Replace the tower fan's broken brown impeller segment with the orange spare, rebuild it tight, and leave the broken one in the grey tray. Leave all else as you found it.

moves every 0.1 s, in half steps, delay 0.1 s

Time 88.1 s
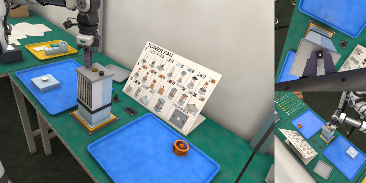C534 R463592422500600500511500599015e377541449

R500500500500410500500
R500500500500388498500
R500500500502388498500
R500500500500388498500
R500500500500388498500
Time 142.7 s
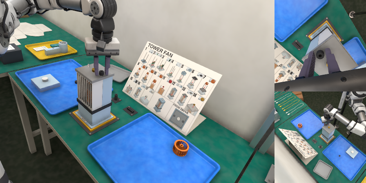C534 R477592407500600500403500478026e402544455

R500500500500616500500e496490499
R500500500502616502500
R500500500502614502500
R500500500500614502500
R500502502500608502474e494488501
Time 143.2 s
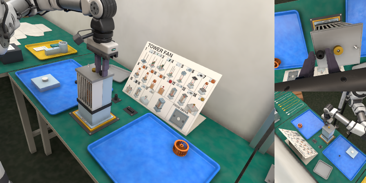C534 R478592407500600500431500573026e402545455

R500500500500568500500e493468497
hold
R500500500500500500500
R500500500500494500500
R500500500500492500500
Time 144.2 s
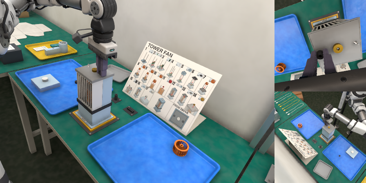C534 R478592407500600500426499567015e401539454

R500500500500388498500
R500500500500386498500
R500500500500386498500
R500500500499386496500
R500500500499386496500
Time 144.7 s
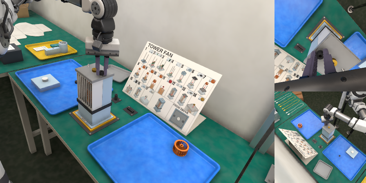C534 R478592407499600500404499472015e400531453

R500500500500386498500
R500500500500388498500
R500500500502388498500
R500500500502386498500
R500500500502386498500e496492499
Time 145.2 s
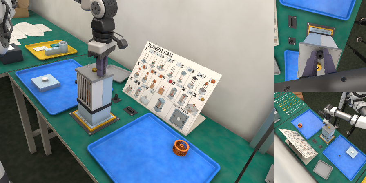C534 R478592407499600500474499403015e399522451

R500500500502386498500e497510505
R500500500502386498500
R500500500502386498500e498502500
R500500500502388498500e500502500
R500500500502388498500
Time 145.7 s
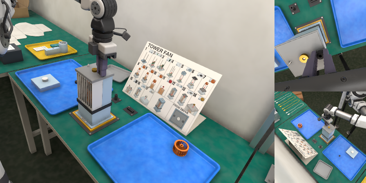C534 R477592407500600500570500428015e399521450

R500500500502386498500e500498500
R500500500500386498500e498508502
R500500502500386498500
R500500500500386498500e500498498
R500500500500394498510e496510503
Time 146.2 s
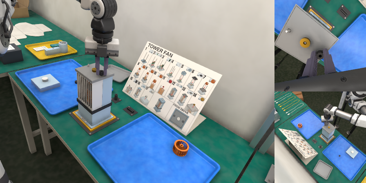C534 R477592407500600500597500522015e399519450

R500500500500432498500
hold
R500500500502496500500
hold
hold
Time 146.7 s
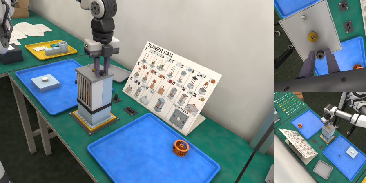C534 R477592407499600500581500559025e399519450

R500500500500500498500
hold
hold
hold
R502500500500546502500
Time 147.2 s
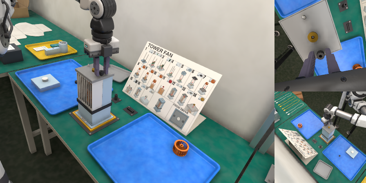C534 R477592407500600500581500559025e399519450

R500500502500592502500
R500500502500614502500e500542514
R500500500500614500500
R500500498500616500500
R500500500500616502500
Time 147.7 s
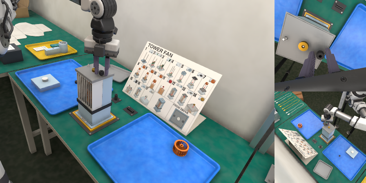C534 R478592407500600500598500480025e399526452

R500500500500616502500
R500500500500614500500e505534505
R500500500500614500500
R500500500502614500500
R500500500502616502500e509530505
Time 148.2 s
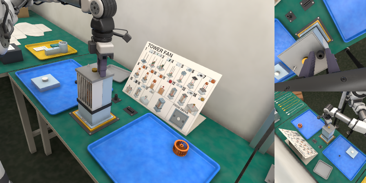C534 R478592407500600500532500405025e400535454

R500500500500616502500
R500502500500614502500
R500500500500614500500
R500500500500616500500
R500500500500616502500e507530503
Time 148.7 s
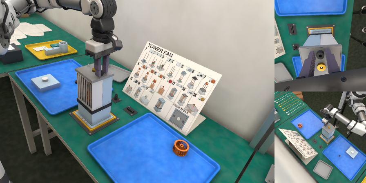C534 R478592407500600500434500425025e401542455

R500500500502616502500e502506502
R500500500502614502500e498486500
R500500500500614502500
R500500500500616502500
R500500500500616500500e500512500
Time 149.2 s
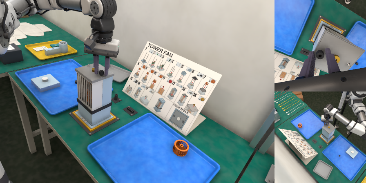C534 R478592407500600500402500519025e402544455

R500500500500614500500e494486499
R500500500500614502500
R500500500502608502475
R500500500500568500500
hold
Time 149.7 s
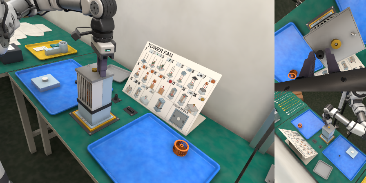C534 R478592407500600500462500592025e402545455

R500500500500500500500
R500500500500494500500
R500500502500492500500
R500500500500484500500
R500500500500448500500
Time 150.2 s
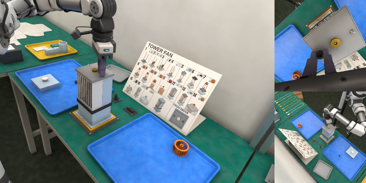C534 R477592407500600500461500592016e402546455

R500500500500410500500
R500500500500390500500
R500500500500388498500
R500500502500388498500
R500500502500386498500
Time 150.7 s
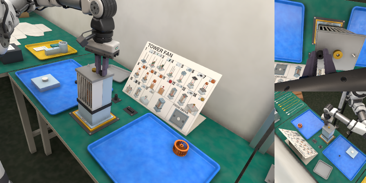C534 R477592407500600500406500533016e401540455

R500500500500386498500
R500500500500386498500
R500500500500386498500
R500500500500386498500
R500500500501386496500
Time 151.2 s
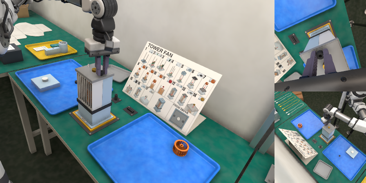C534 R478592407499600500423499436016e400532453

R500500500502388498500
R500500500502388498500
R500500500502386498500
R500500500502386498500
R500500500502386498500e497476492
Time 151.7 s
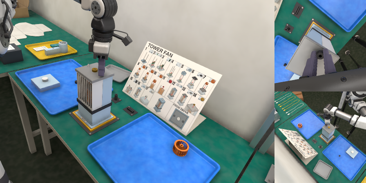C534 R478591407499600500515500401016e399523451

R500500500502386498500e500502500
R500500500502386498500
R500500500502388498500e498500500
R500500500502388498500e498508502
R500502500500386498500
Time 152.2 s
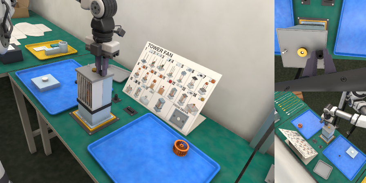C534 R477591407500600500592500462016e399520450

R500502500500386498500e500506502
R500500500500386498500e498506502
R500500500500394498500
R500498500500432500500
R500496500500474500500
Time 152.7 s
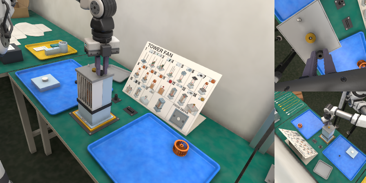C534 R477591407500600500583500555016e399519450

hold
hold
hold
R500480498
R499462504
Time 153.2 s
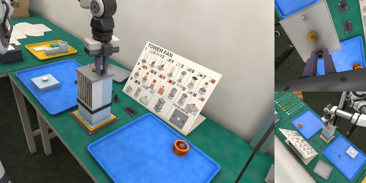C534 R477591407500600500581500559016e399518449

R486458532500502500500
R471468563500508502500
R458482587500516502500e420530493
R453494598500524500500e418538489
R452500602500532500500e423540487
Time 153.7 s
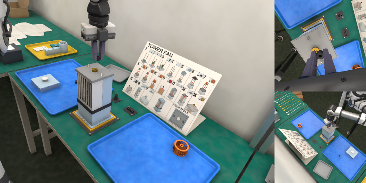C534 R471583421500600500585500552016e387518447

R452500604502538502500e433534485
R452500604502542502500e443536486
R452502604502542502500
R452506602500542502500
R454512602500542500500
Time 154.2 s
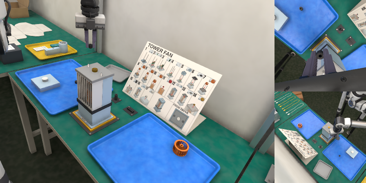C534 R459583448500600500598500520016e369528443

R454522600500542500500
R453530598502542502500
R457540595502542502500
R458550591502542500500
R463564584502542500500
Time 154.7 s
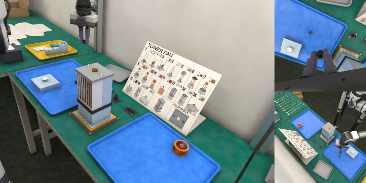C534 R447591474500600500598500482016e363537441

R466576575502542500500
R473588562500542500500
R477596554500542502500
R484602543502544502500
R488606532502542500500e506560501
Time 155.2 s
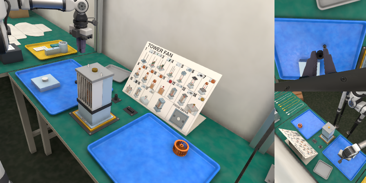C534 R438613491499600499585500447016e363548442

R491610521502538500500
R494610513500532500500
R497606508500522500500
R501598504502514500500
R500576500
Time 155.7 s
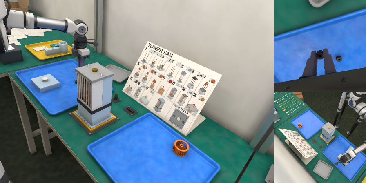C534 R437641495500600499567500425016e365563443

R500552500
R500528500
R500514500500500500512
hold
R500500500
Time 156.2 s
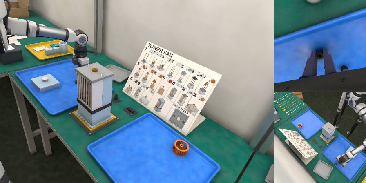C534 R437651495500600500565500424016e367569442

hold
R500498500
hold
hold
hold
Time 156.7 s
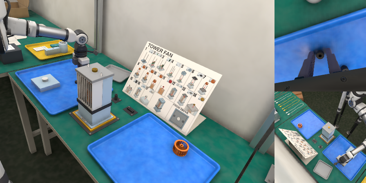C534 R437651495500600501565500424028e367569442

hold
R500470500500500500540
R500438498500502500540
R501408496500510500540
R503396493498520500540
R506388487498532500540e488448500
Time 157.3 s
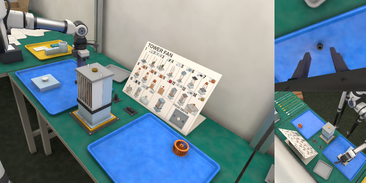C534 R437637495500600501561501421053e365563442

R509390479500540500540
R512392470500544500535
R515396462498546502500
R519402451498548502500
R526408440500548500500
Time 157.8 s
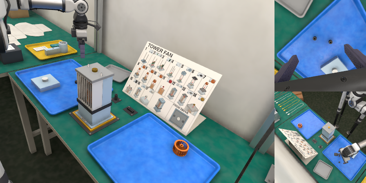C534 R440608488500600500528500404110e362548442

R530418429500546500500
R533430421498546500500
R536444412498546500500
R539454406498546500500
R542466399498546502500
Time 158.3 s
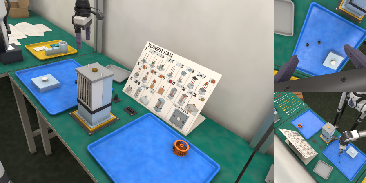C534 R448589467500600501485501401110e361537441

R544478397500546500500e524496513
R544488397500546500500
R544494395498546500500
R544496395498544500500
R544500395498540500500
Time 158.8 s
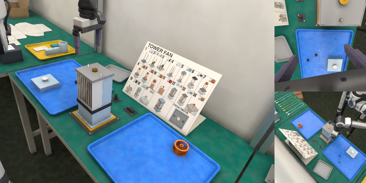C534 R459584440500600501446501416110e368535444

R542500399498530500500
R539502408498520500500
R530502427500512500500
R521500451
R512500472
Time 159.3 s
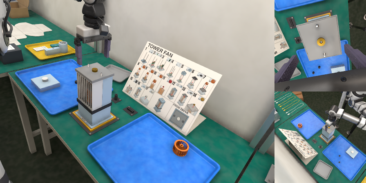C534 R469584417499600501429500429110e384531450

R506500487498500498500
hold
hold
R500500500
hold
R500504500
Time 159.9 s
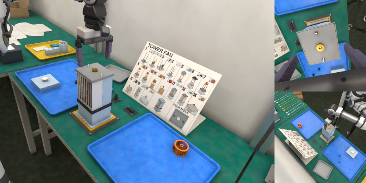C534 R470584414500600500429500429110e387531451

R500524500500498500500
R500546500
R500552502
R502544500
R500528500
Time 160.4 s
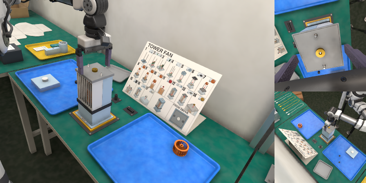C534 R470593415500600500430500429110e387534451

R500512500
R500504500
hold
R500500500500500500460
R500500500500500500460
